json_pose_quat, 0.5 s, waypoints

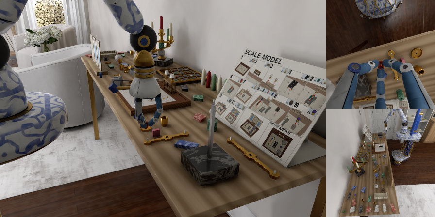R 448 -101 864, 0 1 -100, 72 69 1, 11, tips 0 -13 146, 12 7 146, -12 7 147. Base. Camera 213 -793 1231, 36 84 -40, 92 -39 0
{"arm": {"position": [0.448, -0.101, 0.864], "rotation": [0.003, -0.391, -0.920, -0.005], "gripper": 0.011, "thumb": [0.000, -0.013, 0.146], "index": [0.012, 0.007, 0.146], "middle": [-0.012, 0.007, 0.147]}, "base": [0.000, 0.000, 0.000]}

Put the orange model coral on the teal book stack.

{"arm": {"position": [0.451, 0.019, 0.872], "rotation": [0.012, -0.453, -0.891, -0.008], "gripper": 0.000, "thumb": [0.000, -0.010, 0.145], "index": [0.008, 0.005, 0.144], "middle": [-0.008, 0.005, 0.144]}, "base": [0.000, -0.001, 0.000]}
